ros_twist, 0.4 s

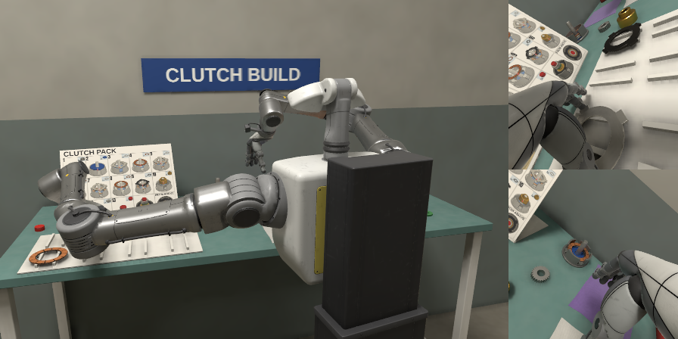R 562 16 213, 0 0 -100, 100 0 0, 104, tips 9 -10 133, 25 112 135, 7 113 135, -11 113 131. L 590 585 21, 1 -1 -100, -58 81 -2, 104, tips 8 15 130, 27 -141 118, 9 -120 136, -16 -144 117. Base. Camera -757 542 564, 90 -36 -25, -37 -93 0

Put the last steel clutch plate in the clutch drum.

right_twist: {linear: {x: 0.000, y: 0.000, z: 0.000}, angular: {x: 0.00, y: 0.00, z: 0.00}}
right_gripper: {position: 0.104}
right_thumb: {thumb_x: 0.000, thumb_y: 0.000, thumb_z: 0.000}
right_index: {index_x: 0.000, index_y: 0.000, index_z: 0.000}
right_middle: {middle_x: 0.000, middle_y: 0.000, middle_z: 0.000}
right_ring: {ring_x: 0.000, ring_y: 0.000, ring_z: 0.000}
left_twist: {linear: {x: -0.001, y: 0.001, z: 0.020}, angular: {x: 0.00, y: 0.00, z: 0.00}}
left_gripper: {position: 0.104}
left_thumb: {thumb_x: 0.000, thumb_y: 0.000, thumb_z: 0.000}
left_index: {index_x: 0.000, index_y: 0.000, index_z: 0.000}
left_middle: {middle_x: 0.000, middle_y: 0.000, middle_z: 0.000}
left_ring: {ring_x: 0.000, ring_y: 0.000, ring_z: 0.000}
cmd_vel: {linear: {x: 0.000, y: 0.000}, angular: {z: 0.000}}
